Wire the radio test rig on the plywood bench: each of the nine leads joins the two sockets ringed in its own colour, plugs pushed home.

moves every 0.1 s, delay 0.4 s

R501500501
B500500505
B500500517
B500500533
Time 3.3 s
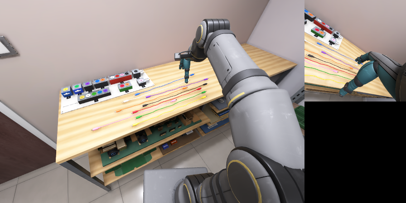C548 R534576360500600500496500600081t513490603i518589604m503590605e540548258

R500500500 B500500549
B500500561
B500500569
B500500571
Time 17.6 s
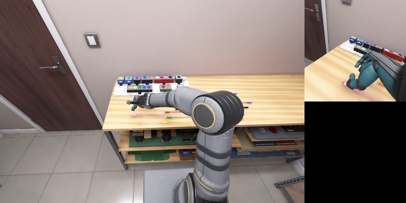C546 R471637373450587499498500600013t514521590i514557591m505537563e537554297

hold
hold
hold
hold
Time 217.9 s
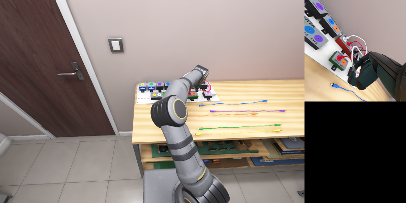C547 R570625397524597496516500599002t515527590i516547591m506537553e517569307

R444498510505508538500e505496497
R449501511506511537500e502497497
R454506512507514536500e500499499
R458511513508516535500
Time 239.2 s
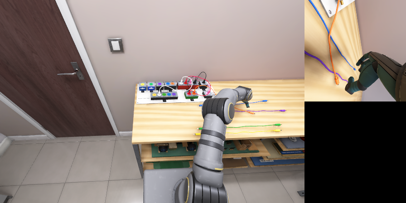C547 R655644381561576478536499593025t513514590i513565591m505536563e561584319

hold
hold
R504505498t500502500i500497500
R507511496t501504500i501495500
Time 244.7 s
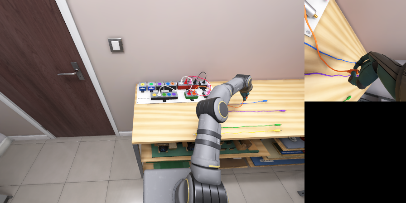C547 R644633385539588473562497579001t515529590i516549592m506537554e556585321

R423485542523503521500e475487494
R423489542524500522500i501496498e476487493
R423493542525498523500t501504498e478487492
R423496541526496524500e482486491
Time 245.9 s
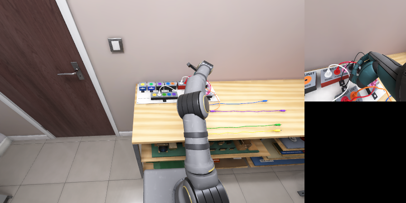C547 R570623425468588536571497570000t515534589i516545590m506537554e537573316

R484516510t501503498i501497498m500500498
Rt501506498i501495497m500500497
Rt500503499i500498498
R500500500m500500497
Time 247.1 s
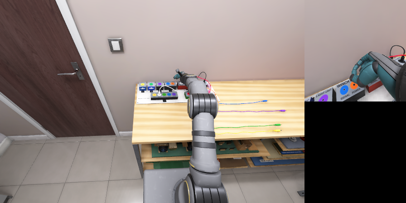C547 R544629436438560551563499577000t514534590i516544591m506536557e545577319

R532498440507468503500i500502500
R536501432504465499500t500498500m500500501
R538506429501466492500
R538513429498467486500
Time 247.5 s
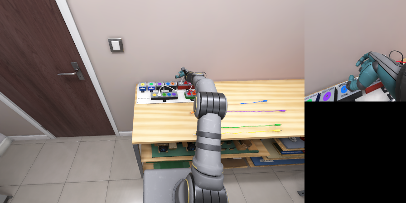C547 R547622430431556545553498585022t513516591i513564592m505537561e549572315

R538522432496470480500
R537531436495472476500
R537539440496474474500
R535545445497476474500e505501499
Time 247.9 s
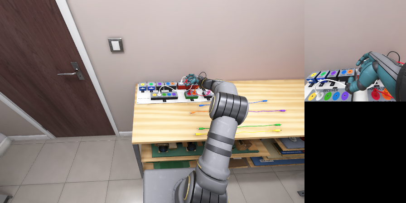C547 R559623407421558518517492598025t513514590i513565592m505537562e561568309

R528548454498481477500e502503501
R518548464498485482500
R507542477499491488500
R500534486499495493500
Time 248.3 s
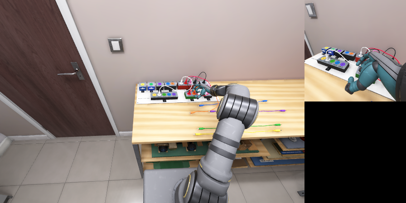C547 R569633390434575498491495599025t513514590i513565592m505537562e564568307

R498521493
R498511497
hold
hold
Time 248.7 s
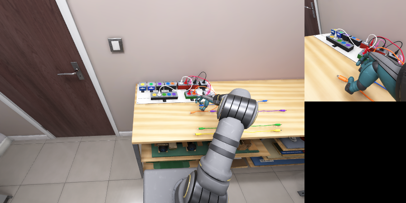C547 R575647378450586488475499597025t513514590i513565592m505537562e565568307

hold
hold
R497506500t501505500i501495500
R493513499
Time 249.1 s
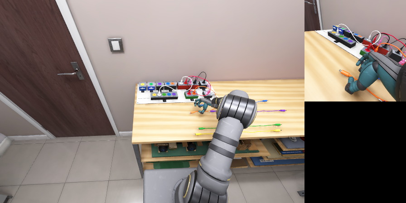C547 R574651377452587487474500597025t513514590i513565592m505537562e565569308

R490518498i500495500
R489518497t500502500i500495500
R490516497500501500500i500495500
R492512498t500501500i501495500
R495509499t500503500i500495500
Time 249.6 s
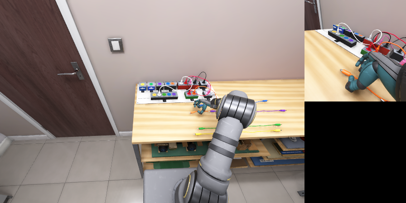C547 R570657372452587487474500597018t514518590i514561592m505537562e562572304

R497506499t501504500i501495500
R498504500t501504500i501495500
R498503500t501504500i501495500
Rt500504500i500495500
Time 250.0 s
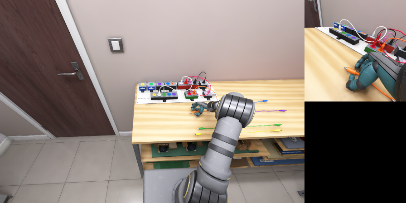C547 R570658376451587488475500597014t514519591i514556592m505537562e565570309

Ri500495500
Rt500503500i501495500
Rt499500500i500499500
Rt500502499i501497498m500500499
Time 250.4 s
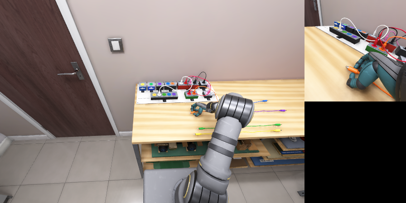C547 R570660376452587488475500597007t515524591i515550592m505537562e565571309

Rt500505497i501495496m500500497
Rt500506497i501494496
Rt500503498i500497498m500500497
R500498500t500501499i500498499m500500497
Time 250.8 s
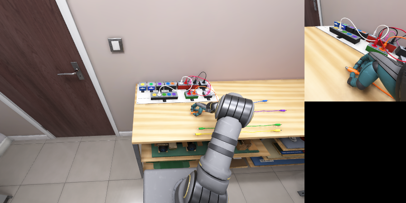C547 R566662371452587488475500597004t515525591i516547592m505537562e562573305

R500490500t500501500
R500480502500500499500m500500497
R499468506501500496500
R497458511502499492500t501503499i501496499
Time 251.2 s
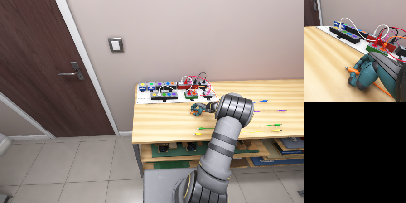C547 R569660376452587488475500597002t515527590i516546591m505537559e565571310

R493447523504499485500
R488438535507498478500
R482433547508497473500
R475433555510496470500
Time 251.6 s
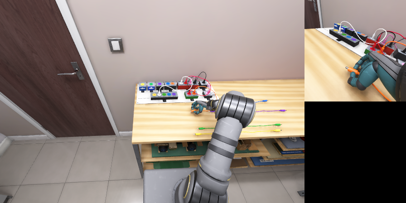C547 R569654377453588488475500597003t515526590i516546591m505537556e563568308

R464442562510494471500
R455455567511493472500t500504499i500496498m500501499
R451471567513492472500t500505498i500495497
R453485564516491471500t500506498i500494497m500501498
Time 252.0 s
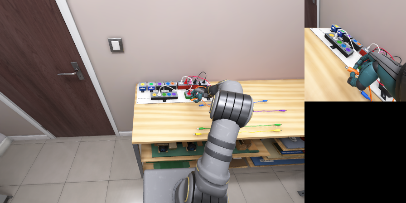C547 R563638383474596493472500596003t515526590i516546592m505537555e552564299

R460494556519492469500t500507497
R468500548520492468500t501507497i502493496
R476502539520493467500t501508497
R482504534520494466500m500500499
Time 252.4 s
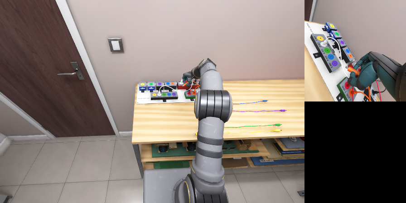C547 R555622408505600503465499594003t515526590i516546592m505538555e545563307

R487505530520495466500t501509496i500492495
R490508528519495466500
R492514527519496467500
R493522526517496469500
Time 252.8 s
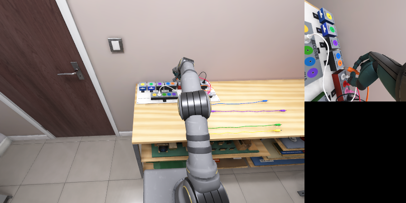C547 R545622425540588527455493589002t515527590i518545592m505538553e532569313

R495530522514496476500
R497537518510497483500
R500537513
R502533509t502506498i500494497
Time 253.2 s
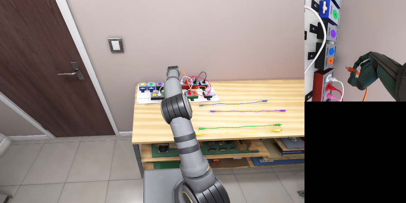C547 R544624433563565542450492586002t515527590i517545592m505538553e523575315

R502523505501500498500t501504499i499496498
Rm500500501
hold
Rt501505498m500499502
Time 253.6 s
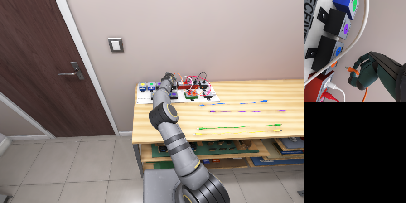C547 R543634439572548550446493584002t515527590i517545592m505538553e514590318

hold
hold
hold
hold
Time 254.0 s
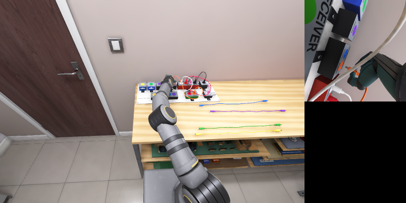C547 R543638440572547551446493584003t515526591i516546592m505538553e513596320

R500503500498500497500
R500505499496500495500
R500508500495500494500
R501507500496500495500
